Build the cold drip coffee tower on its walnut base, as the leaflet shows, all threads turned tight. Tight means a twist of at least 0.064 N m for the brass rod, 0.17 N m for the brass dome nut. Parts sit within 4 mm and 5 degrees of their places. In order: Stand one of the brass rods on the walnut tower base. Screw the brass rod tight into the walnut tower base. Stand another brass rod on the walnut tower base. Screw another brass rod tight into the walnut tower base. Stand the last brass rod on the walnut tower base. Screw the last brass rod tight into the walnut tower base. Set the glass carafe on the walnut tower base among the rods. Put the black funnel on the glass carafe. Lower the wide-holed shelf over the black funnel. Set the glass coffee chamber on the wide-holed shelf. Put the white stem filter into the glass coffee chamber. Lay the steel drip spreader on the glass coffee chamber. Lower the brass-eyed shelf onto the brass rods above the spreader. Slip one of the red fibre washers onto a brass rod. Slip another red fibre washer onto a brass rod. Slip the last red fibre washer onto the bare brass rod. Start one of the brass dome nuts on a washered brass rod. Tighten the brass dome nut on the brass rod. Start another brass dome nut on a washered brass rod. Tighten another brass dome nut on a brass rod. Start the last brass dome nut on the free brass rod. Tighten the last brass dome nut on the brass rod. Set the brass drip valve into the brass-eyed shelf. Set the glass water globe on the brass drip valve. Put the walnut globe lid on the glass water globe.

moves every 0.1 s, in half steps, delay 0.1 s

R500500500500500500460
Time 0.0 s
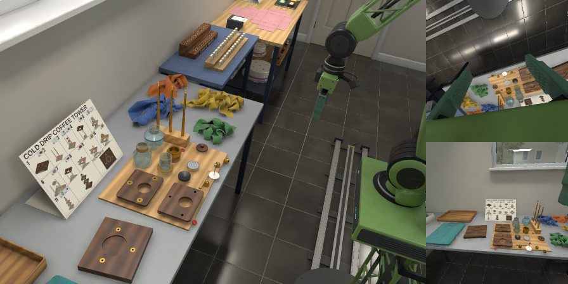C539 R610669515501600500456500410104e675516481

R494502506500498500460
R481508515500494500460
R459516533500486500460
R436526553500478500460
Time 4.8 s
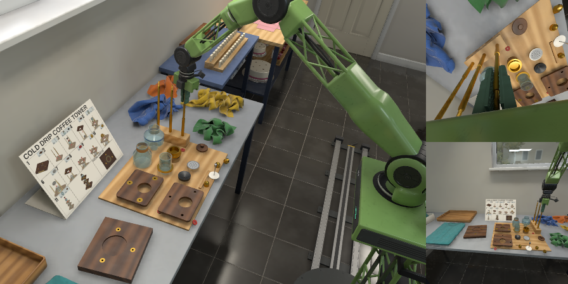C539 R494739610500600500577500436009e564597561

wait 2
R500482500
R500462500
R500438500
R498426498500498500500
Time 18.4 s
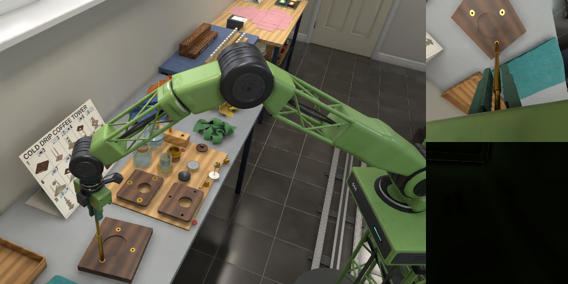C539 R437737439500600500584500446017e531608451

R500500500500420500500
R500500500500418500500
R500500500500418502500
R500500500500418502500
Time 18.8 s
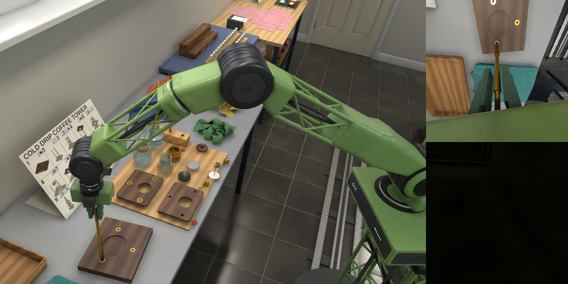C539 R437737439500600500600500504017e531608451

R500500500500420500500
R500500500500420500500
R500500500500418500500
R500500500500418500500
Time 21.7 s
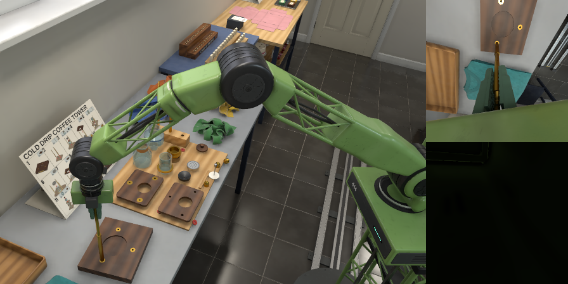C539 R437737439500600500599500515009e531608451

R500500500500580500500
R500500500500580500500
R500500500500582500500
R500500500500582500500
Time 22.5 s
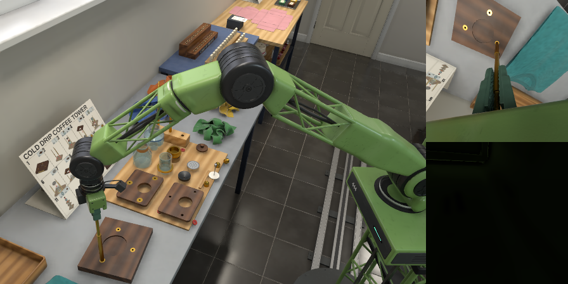C539 R437737439500600500547500412009e531608451

R500500500500582500500
R500500500500582500500
R500500500500582500500
R500500500500582500500
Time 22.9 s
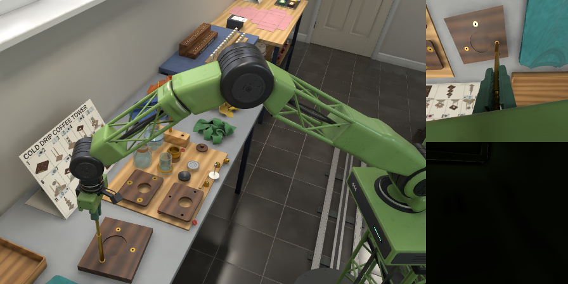C539 R437737438500600500480500402009e531608451

R500500500500580500500
R500500500500580500500
R500500500500582500500
R500500500498582500500
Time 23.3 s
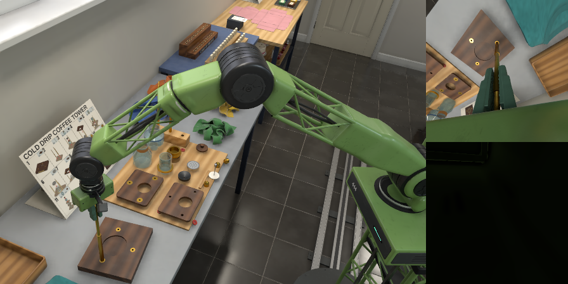C539 R437737438500600500428500431009e531608451

R500500500498582500500
R500500500500582500500
R500500500498580500500
R500500500498580500500
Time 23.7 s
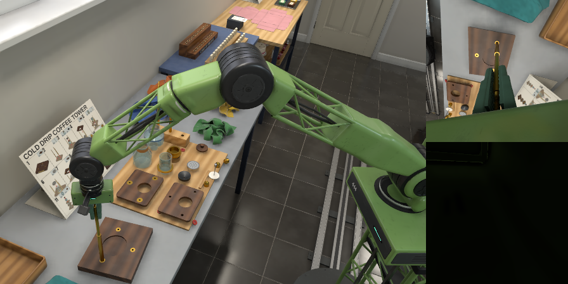C539 R437737438500600500401500486009e531608451

R500500500500582500500
R500500500500582500500
R500500500500582500500
R500500500500582500500
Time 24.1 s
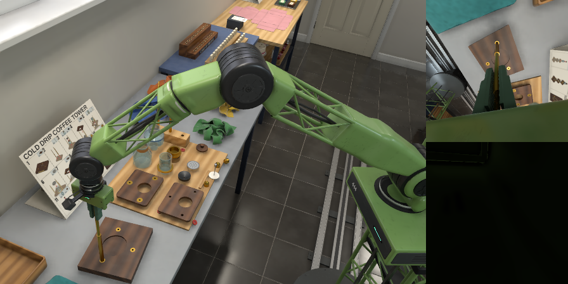C539 R437737439500600500411500546009e531608451

R500500500500580500500
R500500500500580500500
R500500500500564500500
R500500500500530500500
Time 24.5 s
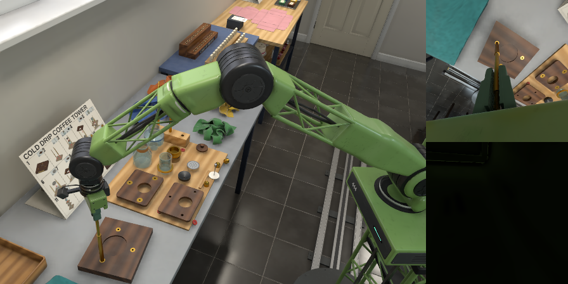C539 R437737439500600500453500589009e531608451

hold
hold
R500500500500500500510
R500500500500500500508
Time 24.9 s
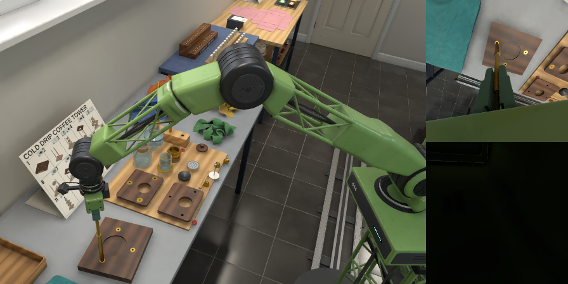C539 R437737438500600500466500594009e531608451

hold
hold
R500500500500494500500
R500500500500466500500
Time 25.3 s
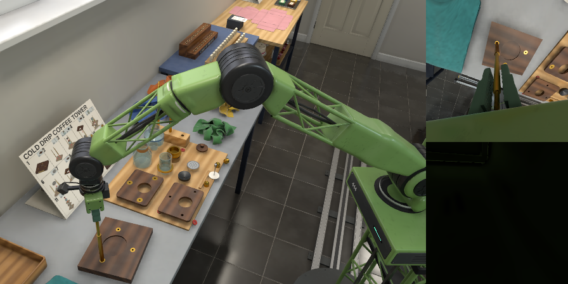C539 R437737439500600500465500594017e531608451

R500500500500436500500
R500500500500422500500
R500500500500418500500
R500500500500418500500
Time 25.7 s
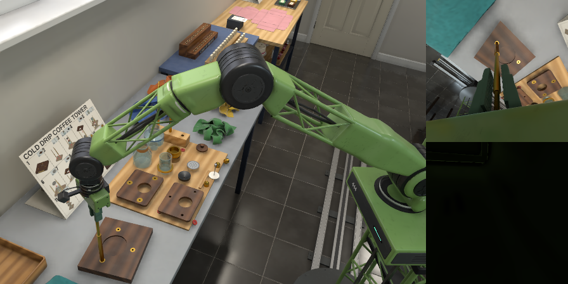C539 R437737439500600500432500573017e531608451

R500500500500420500500
R500500500500420500500
R500500500500418500500
R500500500498418500500
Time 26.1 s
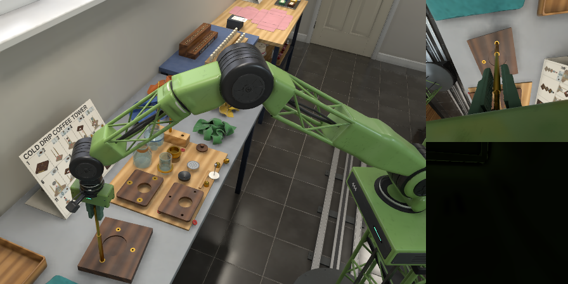C539 R437737439500600500402500520017e531608451

R500500500498418500500
R500500500500418500500
R500500500500420500500
R500500500500420500500
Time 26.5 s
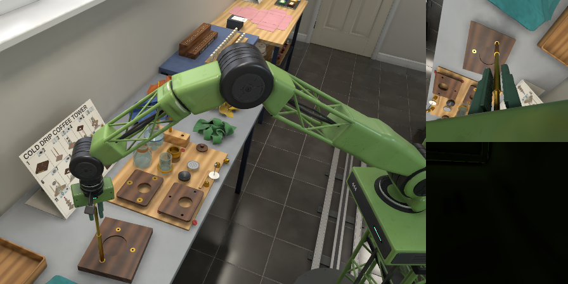C539 R437737438500600500412500453017e531608451

R500500500500418500500
R500500500500418500500
R500500500500420500500
R500500500500420500500
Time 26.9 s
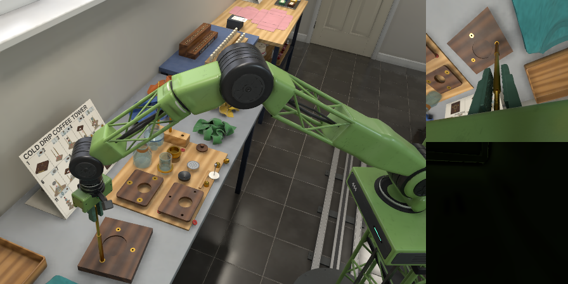C539 R437737439500600500455500411017e531608451

R500500500500418500500
R500500500500418500500
R500500500500418500500
R500500500500418502500
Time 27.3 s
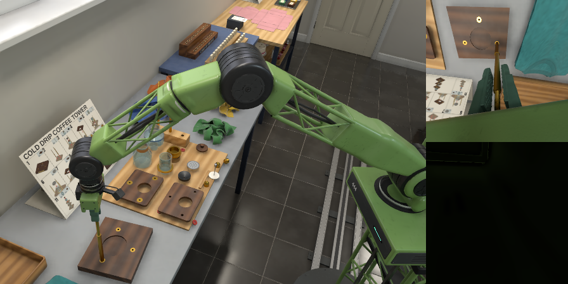C539 R437737439500600500515500401017e531608451

R500500500500420502500
R500500500500420500500
R500500500500418500500
R500500500500418500500
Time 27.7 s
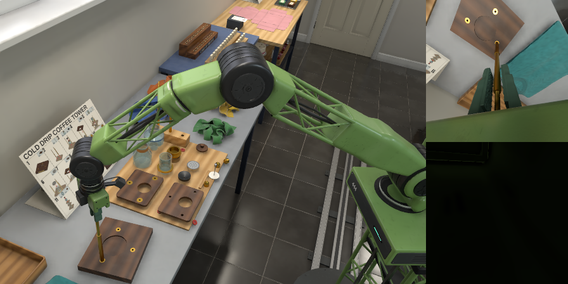C539 R437737439500600500569500428017e531608451

R500500500500420500500
R500500500500420500500
R500500500500418500500
R500500500500418500500
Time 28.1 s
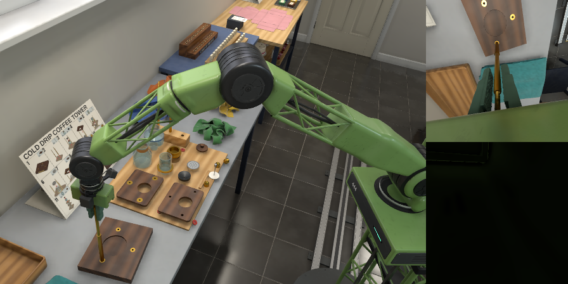C539 R437737439500600500598500481017e531608451

R500500500502418500500
R500500500500418500500
R500500498500420500500
R500502500500420500500
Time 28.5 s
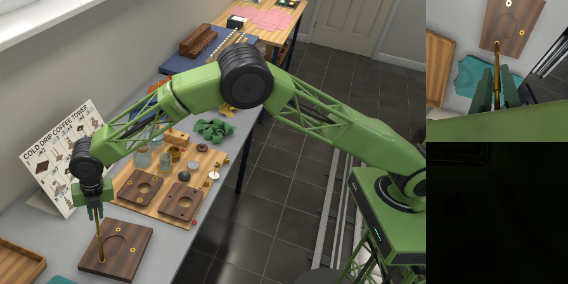C539 R437737438500600500591500541017e531608451

R500500500500418500500
R500498502500418502500
R500500500500418502500
R500500498500420500500
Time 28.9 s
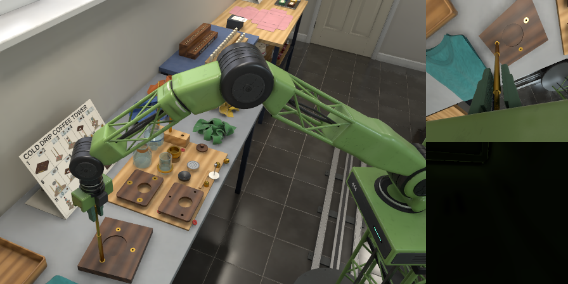C539 R437737439500600500550500586017e531608451

R500500500500426500500
R500500500500452500500
hold
hold
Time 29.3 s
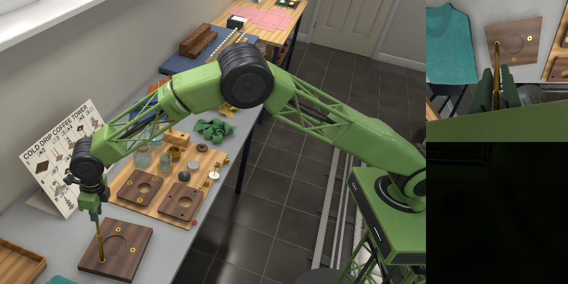C539 R437737438500600500509500600017e531608451

R500500500500500500483
hold
hold
hold
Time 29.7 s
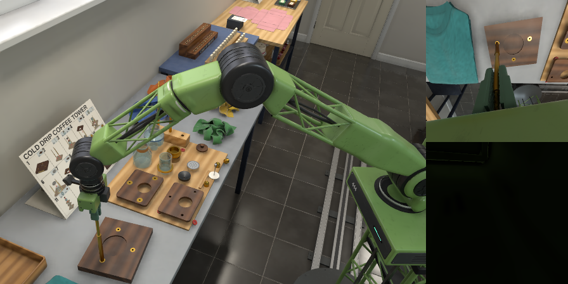C539 R437737438500600500508500600010e531608451

R500500500500506500500
R500500500500534500500
R500500500500566500500
R500500500500580500500
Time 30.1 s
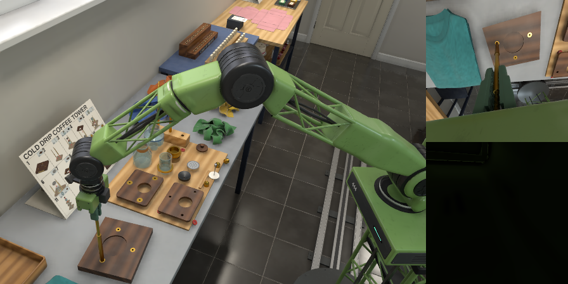C539 R437737438500600500519500598009e531608451

R500500500500580500500
R500500500500580500500
R500500500500582500500
R500500500500582500500
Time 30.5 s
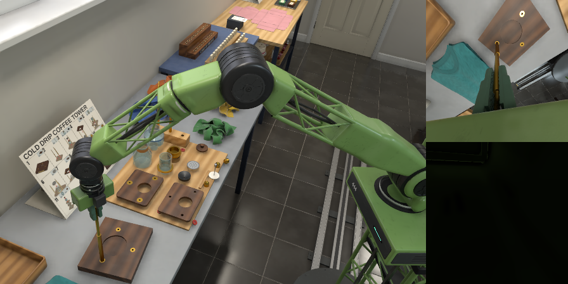C539 R437737438500600500572500570009e531608451

R500500500500582500500
R500500500498582500500
R500500500498580500500
R500500500500580500500
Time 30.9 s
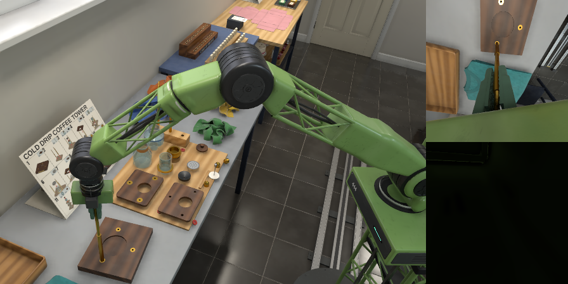C539 R437737439500600500600500508009e531608451

R500500500500582500500
R500500500498582500500
R500500500500582500500
R500500500500582500500
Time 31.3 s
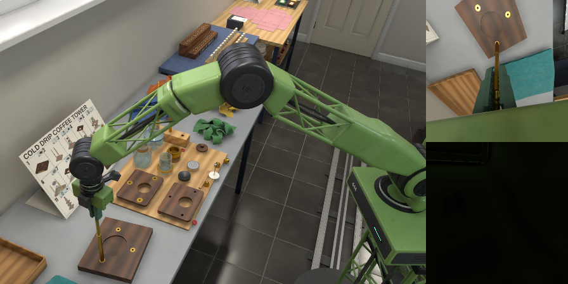C539 R437737439500600500590500455009e531608451

R500500500500580500500
R500500500500580500500
R500500500500582500500
R500500500500582500500
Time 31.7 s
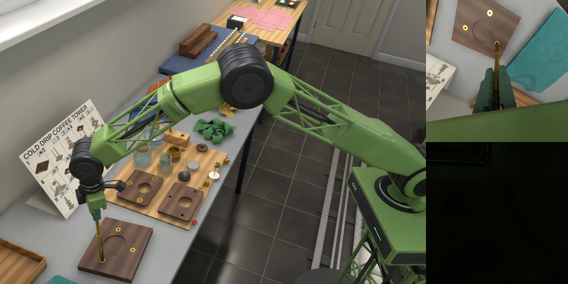C539 R437737439500600500541500409009e531608451

R500500500500582500500
R500500500500582500500
R500500500500580500500
R500500500500580500500
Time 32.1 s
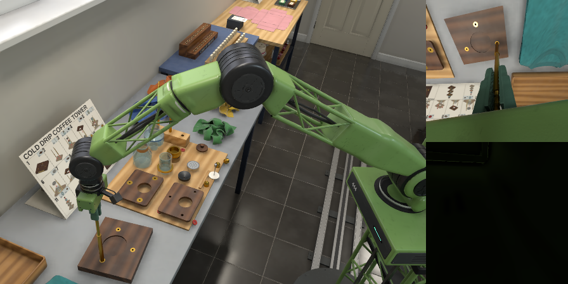C539 R437737438500600500480500402009e531608451

R500500500500582500500
R500500500500582500500
R500500500500582500500
R500500500500580500500
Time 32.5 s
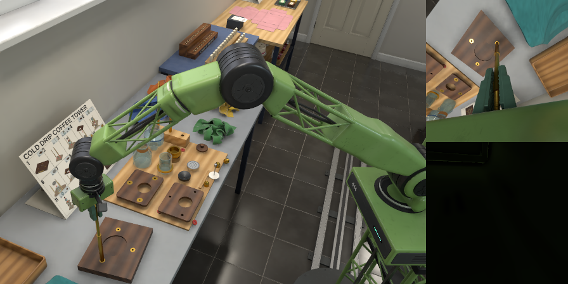C539 R437737438500600500433500426009e531608451

R500500500500580500500
R500500500500582500500
R500500500500582500500
R500500500500582500500
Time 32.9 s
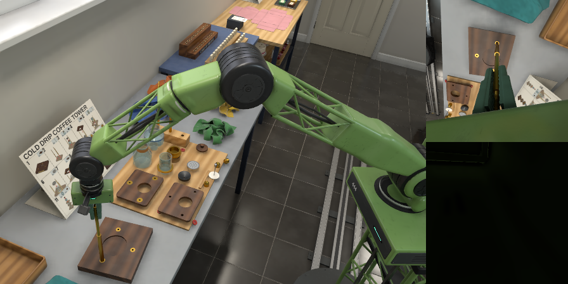C539 R437737438500600500402500478009e531608451

R500500500500582500500
R500500500500580500500
R500500500500580500500
R500500500500582500500
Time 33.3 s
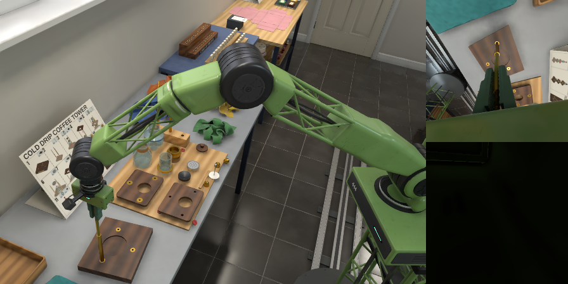C539 R437737438500600500411500545009e531608451

R500500500500582500500
R500500500500582500500
R500500500500576500500
R500500500500546500500
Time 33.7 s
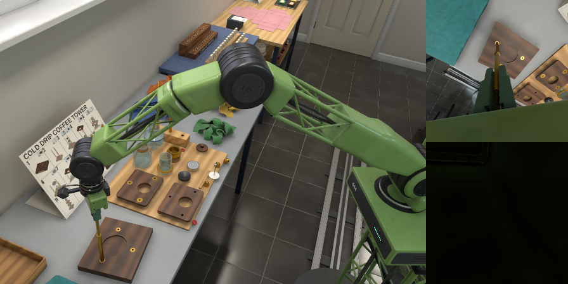C539 R437737438500600500453500589009e531608451

R500500500500516500500
hold
hold
R500500500500500500510
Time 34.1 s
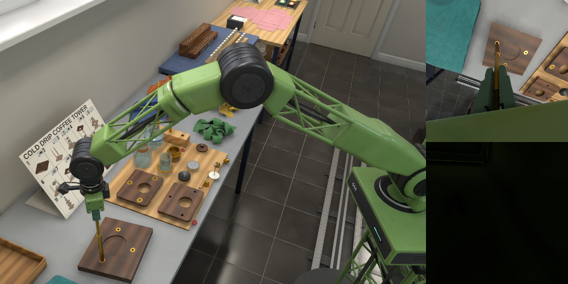C539 R437737438500600500466500594009e531608451

R500500500500500500508
hold
hold
R500500500500494500500
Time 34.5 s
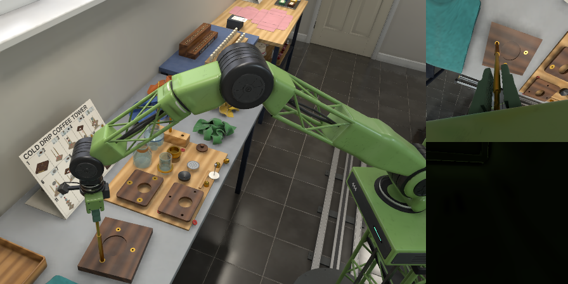C539 R437737438500600500466500594017e531608451

R500500500500466500500
R500500500500436500500
R500500500500420500500
R500500500500418500500
